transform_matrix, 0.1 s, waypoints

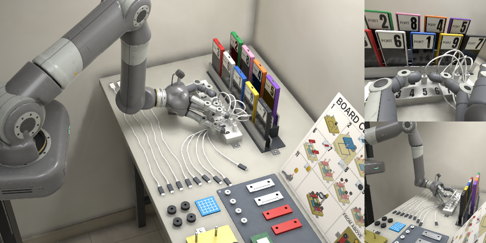R 601 387 70, 97 14 -18, 15 -99 1, 15, tips 0 -20 158, 30 125 157, 0 18 160, -30 125 157. Base. Camera 361 -1024 1251, 7 74 -67, 100 -9 1
matrix: 0.172 0.146 0.974 0.601 0.034 -0.989 0.142 0.387 0.984 0.009 -0.175 0.070; gripper: 0.015; thumb: 0.000 -0.020 0.158; index: 0.030 0.125 0.157; middle: 0.000 0.018 0.160; ring: -0.030 0.125 0.157
base: 0.000 0.000 0.000

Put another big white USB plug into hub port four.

matrix: 0.292 0.070 0.954 0.571 -0.029 -0.996 0.082 0.389 0.956 -0.051 -0.288 0.080; thumb: 0.000 -0.021 0.158
base: 0.000 0.000 0.001
